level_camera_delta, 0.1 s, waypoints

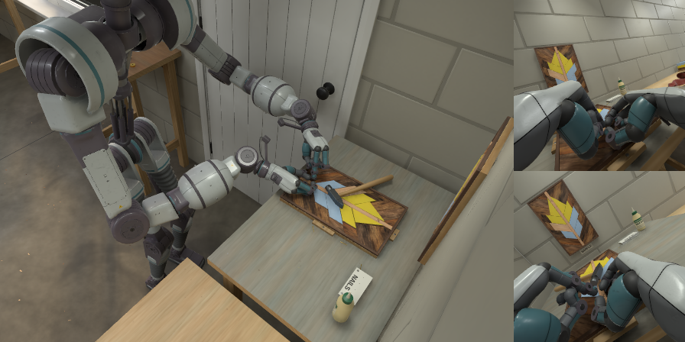R 228 1007 905, 88 39 27, 33 -8 -94, 5, tips 24 40 133, 26 76 135, 8 54 93. L 234 983 918, 2 77 -64, -41 59 69, 0, tips 30 -54 100, 26 -60 154, 8 -54 93. Base. Camera 1897, 2 73 69, 100 -3 0

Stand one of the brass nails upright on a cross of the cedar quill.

R484498495500500500501t500500500i499501500m500500500 L497498496515500490500t501500501i500500500m500500500 B500500500
